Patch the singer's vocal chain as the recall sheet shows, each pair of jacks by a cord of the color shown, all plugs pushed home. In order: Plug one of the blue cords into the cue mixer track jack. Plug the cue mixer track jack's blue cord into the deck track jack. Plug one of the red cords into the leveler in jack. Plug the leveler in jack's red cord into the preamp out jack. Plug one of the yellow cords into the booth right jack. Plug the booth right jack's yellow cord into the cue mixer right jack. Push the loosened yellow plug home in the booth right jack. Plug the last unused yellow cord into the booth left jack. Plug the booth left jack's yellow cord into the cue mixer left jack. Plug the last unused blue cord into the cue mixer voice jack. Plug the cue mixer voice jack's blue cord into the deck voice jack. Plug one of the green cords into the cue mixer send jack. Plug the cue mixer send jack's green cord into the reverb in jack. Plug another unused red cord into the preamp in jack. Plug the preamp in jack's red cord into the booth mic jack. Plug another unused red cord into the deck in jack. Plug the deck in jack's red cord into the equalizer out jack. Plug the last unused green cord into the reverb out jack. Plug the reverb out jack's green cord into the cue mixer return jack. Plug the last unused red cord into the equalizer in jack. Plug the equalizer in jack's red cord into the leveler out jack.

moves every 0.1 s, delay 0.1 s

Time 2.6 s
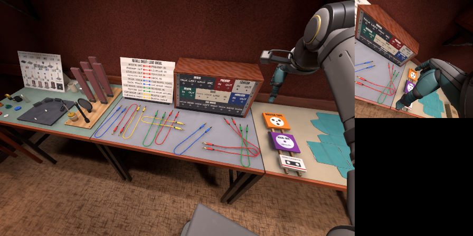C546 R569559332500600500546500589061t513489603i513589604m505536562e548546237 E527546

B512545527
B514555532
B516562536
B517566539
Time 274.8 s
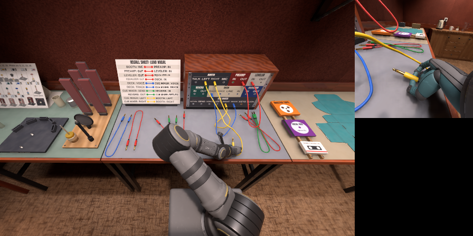C549 R577675344517577562597499474000t514532590i517551591m505538553e494584297 E500549

R501467502500498506500
R502457502500495511500
R504451502500492517500
R506449502499491520500
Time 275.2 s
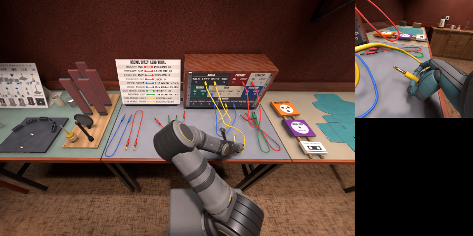C549 R577663345510578562597506477000t514532590i517551591m505538553e503566290 E500549

R507451501499490523500
R506453502498489523500
R506455502498489524500
R506455502497489523500
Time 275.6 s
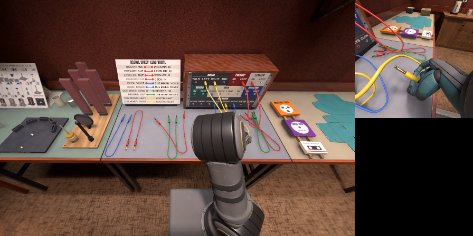C549 R577649345487578561595527486000t514532590i517551591m505538553e520551279 E500549

R506453502497489523500
R505451504496490523500
R504448512496490522500
R504446521496492518500
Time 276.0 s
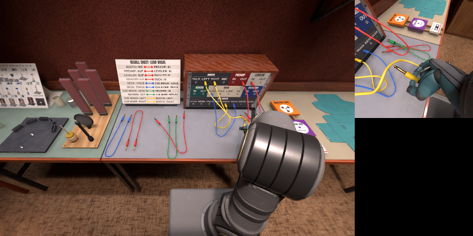C549 R578634346460573555586551496000t514532590i517551591m505538553e534545266 E500549

R504451536497494512500
R503460548
R499472559499499502500
R497481565
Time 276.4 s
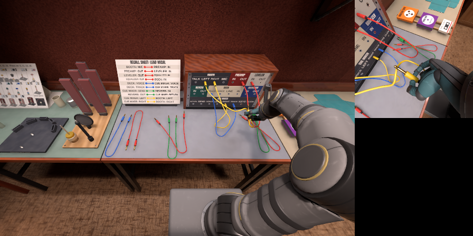C549 R578617355444567549577564500000t514532590i517551591m505538553e555547261 E500549

R495488568
R494495569
R494503569e519537559
R494512567e512541559
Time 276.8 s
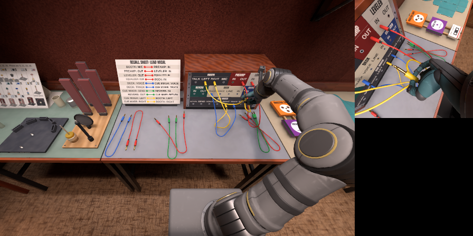C549 R578612376444567548576565500000t514532590i517551591m505538553e567555275 E500549

R494525559e507541554
R494535548
R495540532
R497538518
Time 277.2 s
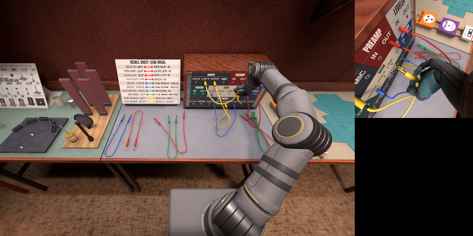C549 R576619395444568548577564499000t514532590i517551591m505538553e571568293 E500549

R499531508
R499523503
R500515501
R500510500
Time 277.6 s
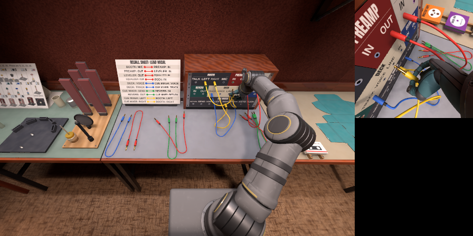C549 R576631400444567548577564500000t514532590i517551591m505538553e571574298 E500549

R500505500
R500503500
hold
hold
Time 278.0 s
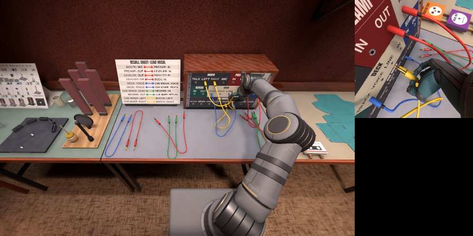C549 R576633400444567549577564500000t514532590i517551591m505538553e571574298 E500549

R500500500
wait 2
R499502501
R498505502
R495512503
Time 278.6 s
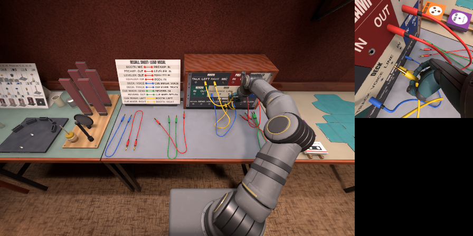C549 R575634400444567549577564500000t514532590i517551591m505538553e571574298 E500549

R493518505
R490527506
R487534507
R487537506
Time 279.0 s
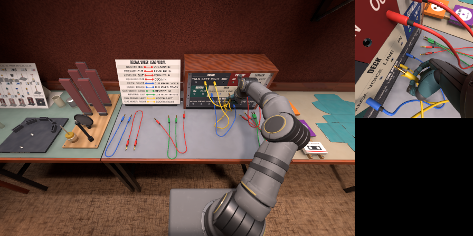C549 R573640402444567548577564500000t514532590i517551591m505538553e571576300 E500549

R488534505e500515510
R491527504
R493520502
R495513502
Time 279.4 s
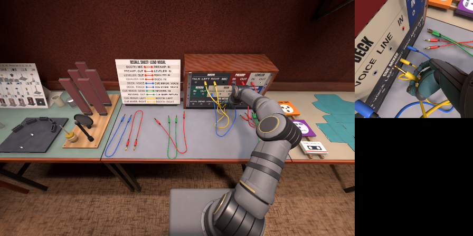C549 R569651403444567548577564500000t514532590i517551591m505538553e571581303 E500549

R497508500
R498505500
hold
R500501500
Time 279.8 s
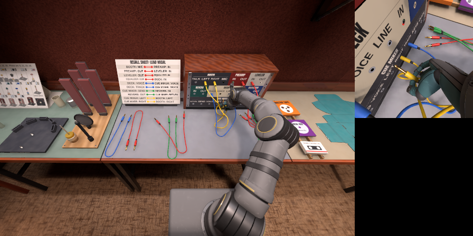C549 R568654404444567548577564500000t514532590i517551591m505538553e570582304 E500549

hold
hold
R500502500
R499505500
R498511501
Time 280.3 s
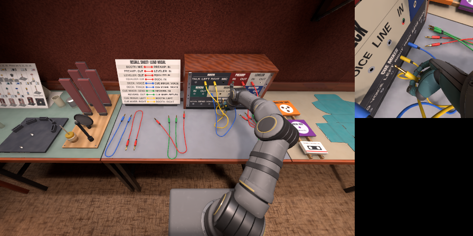C549 R568654404444567549577564500000t514532590i517551591m505538553e570582304 E500549

R497516501
R496521501
R495524501
R495521501
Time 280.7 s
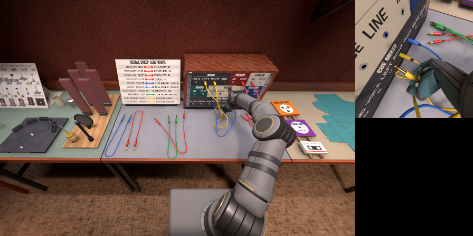C549 R567660404444567549577564500000t514532590i517551591m505538553e570584305 E500549

R496517501
R498511501
R498508500
R499505500
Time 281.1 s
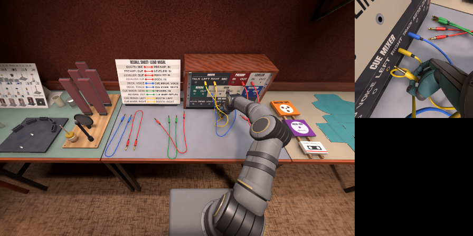C549 R566665404444567549577564500000t515532590i517551591m505538553e569587307 E500549

R499504500
hold
hold
hold
R498502501499501501500
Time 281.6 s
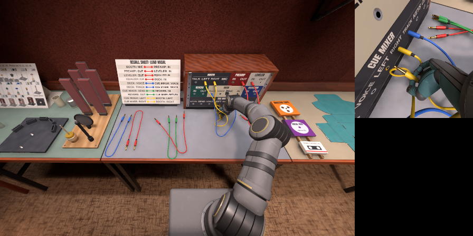C549 R566666404444567549577564500000t515532590i517551591m505538553e569587307 E500549

R497503502498502501500
R494504503497504501500
R492504503496505501500
R491504503495505502500
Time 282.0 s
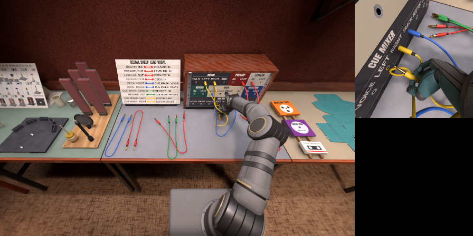C549 R565666405445568549577564497000t515532590i517551591m505538553e568588308 E500549

R492504503495505502500
R494503503496504501500
R495503502497503501500
hold
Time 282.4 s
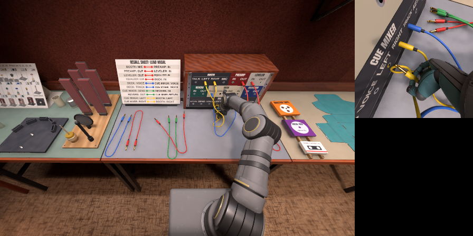C549 R562668406447570548575565489000t515532590i517551591m505538553e565590310 E500549

R498501501
R499500501
R499500501
hold
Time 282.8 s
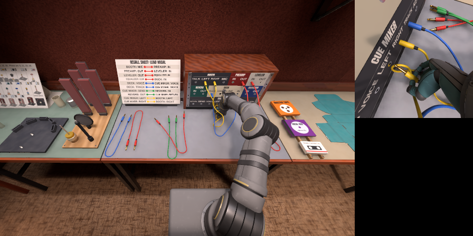C549 R562668406447570548575565488000t515532590i517551590m505538553e565591311 E500549

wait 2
R500501501499500500500
R500501503498499500500
R499501505
R499501507
